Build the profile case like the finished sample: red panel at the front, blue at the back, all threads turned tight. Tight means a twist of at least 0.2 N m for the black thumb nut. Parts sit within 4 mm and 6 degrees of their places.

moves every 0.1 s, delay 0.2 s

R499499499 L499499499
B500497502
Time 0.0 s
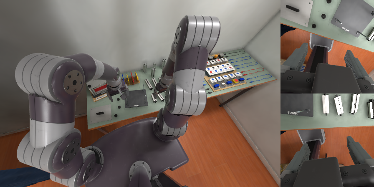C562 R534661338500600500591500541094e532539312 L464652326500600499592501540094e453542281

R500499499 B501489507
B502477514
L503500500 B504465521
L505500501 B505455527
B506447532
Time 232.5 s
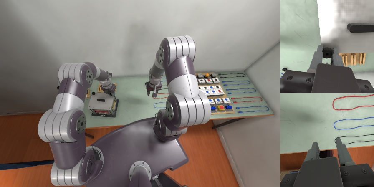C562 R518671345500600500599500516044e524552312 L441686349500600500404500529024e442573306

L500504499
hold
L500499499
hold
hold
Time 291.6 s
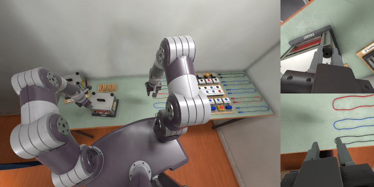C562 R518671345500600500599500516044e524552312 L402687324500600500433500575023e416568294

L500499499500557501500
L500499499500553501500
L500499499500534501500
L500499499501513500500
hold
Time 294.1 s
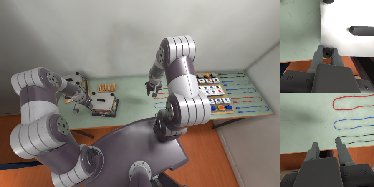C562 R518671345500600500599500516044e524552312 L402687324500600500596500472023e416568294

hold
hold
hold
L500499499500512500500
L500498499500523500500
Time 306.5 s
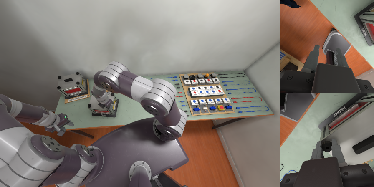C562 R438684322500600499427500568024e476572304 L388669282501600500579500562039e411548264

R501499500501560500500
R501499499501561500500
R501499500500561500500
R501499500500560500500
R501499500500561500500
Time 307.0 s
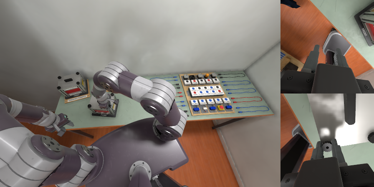C561 R438684322500600500529500596024e476572304 L388669282501600500579500562039e411548264

R501499500500561499500
R501499500500560499500
R501500500501561500500
R501500500501561500500
R501499500501560500500e502502499 Le499500500
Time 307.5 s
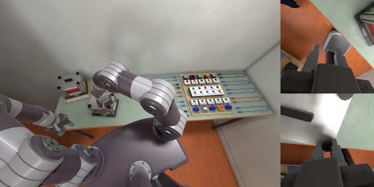C561 R438684322501600499596499528024e476572305 L388669282501600500579500562039e411548264

R501499500500560500500
R501499500500561500500
R501499500501561499500
R501499500501560499500
R501499500501560500500
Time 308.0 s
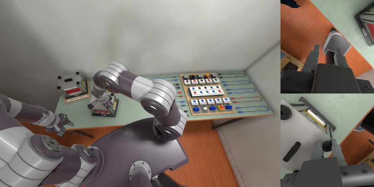C561 R438684322500600499567499426024e476572304 L388669282501600500579499562039e411547264

R501499500500552500510
R501499500500512500500
R502499499500467500500
R502499499500443501500
R502499499500438501500
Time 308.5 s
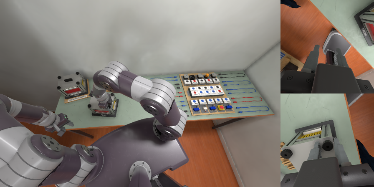C562 R438684322500600499500499400034e476571304 L388669282501600500579500562039e411547264

R502499499500438501500
R501499499500439500500
R501499500500439500500
R501499500499439501500
R501499499499439501500
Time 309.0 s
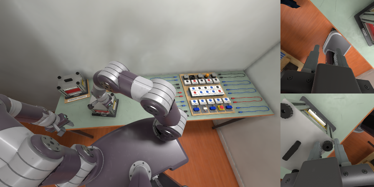C561 R438684322500600500590500456034e476571304 L388669282501600500579500562039e411547264

R501499499500438501500
R502499499500438501500
R502499500500439500500
R501499500500439500500
R501500500500438501500
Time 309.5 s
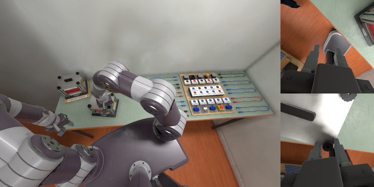C562 R438684322500600500585500552034e476571304 L388669282501600500579500562039e411547264

R501500499499439501500
R501499499499438501500
R501499500500439501500
R501499500500439501500
R501499500500439501500
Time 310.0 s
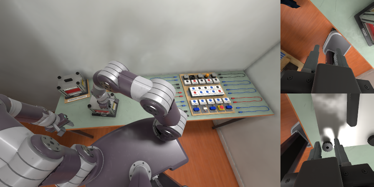C562 R438684322500600499479501598034e476571304 L388669282501600500579500562039e411547264

R501499499500439501500
R502499499500439501500
R502499499500439501500
R501499500500439501500e502503498 Le499500500
R501499500500439501500
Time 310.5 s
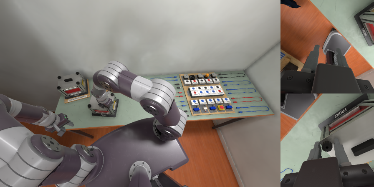C562 R438684322500600499403500524034e476571304 L388669282501600500579500562039e411547264

R502499500500439501500
R501499500500447501481
R501500499500488500500
R501500499500534500500
R501500499500557500500
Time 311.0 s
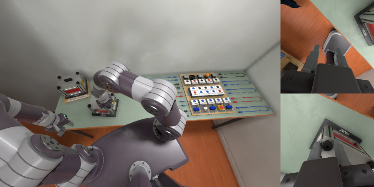C562 R438683322500600499427500431024e476571304 L388668282501600500579500562039e411547264

R501500499500562499500
R501500499500563499500
R501500499501563499500
R501500499501561499500
R500500499500562499500
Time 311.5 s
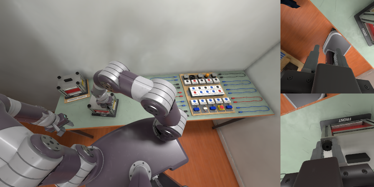C562 R438684322500600499401500515024e476571304 L388668282501600500579500562039e410547264

R500500499499562499500
R500500499500562499500
R500500499500562499500
R500500500500562500500
R500500500500562500500
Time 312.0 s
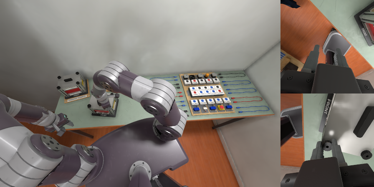C561 R438684322500600500469500595024e476571304 L388668282500600500579500562039e410547265

R500500500500562500500
R500500500500562500500
R500500500500561500500
R500500500500561499500
R500500500500562499500
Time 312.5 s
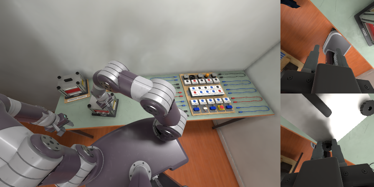C561 R438684322500600499580500560023e476571304 L388668282501600500579500562039e410547265

R501500500501562499500
R501500500501562499500e502502498 Le499500500
R501500500501562499500
R501500500501561499500
R501500500500561499500
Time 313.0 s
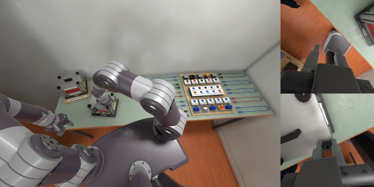C561 R438684322500600499593500464023e476571304 L388668282501600500579499562039e410547265

R501500500500561499500
R501500500500562499500
R501500500500558499500
R501500500500536499500
R501500500500514499500
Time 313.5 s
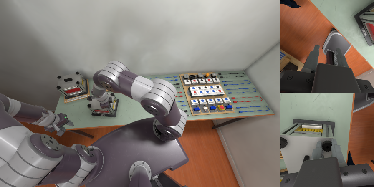C561 R438683322500600500498500400023e476571304 L388668282501600500579500562039e410546265

hold
hold
R501500500500476500511
R501499500500453500500
R501499500499443500500
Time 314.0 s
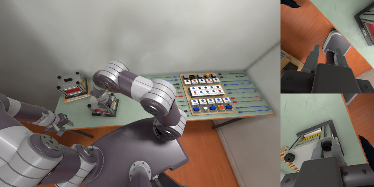C561 R438683322500600500478500402024e476571304 L388668282501600500579500562039e410546265

R501499499499443501500
R501499499499443501500
R502499499500443501500
R501499500500443501500
R501499499500443501500
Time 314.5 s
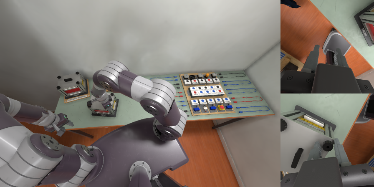C562 R438683322500600499572499431034e476571304 L388668282501600500579500562039e410546264

R501499500500443501500
R502500500500443500500
R502500500500443500500
R501499499499443501500
R501499499499443501500
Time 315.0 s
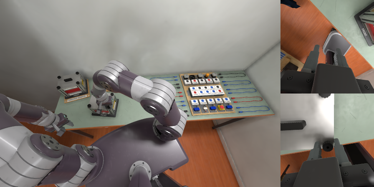C562 R438684322500600500596500527034e476571304 L388668282501600500579500562039e410546264

R501499499500443500500
R501499499500442500500
R501499500500442501500
R502499500500443501500
R502500499500443501500
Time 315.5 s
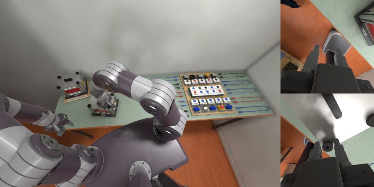C562 R438683322500600499524500597034e476571304 L388668282501600500579500562039e410546264

R501500499500443500500
R501499500500443500500
R501499500500443501500
R502499499499443501500
R502499499499443501500
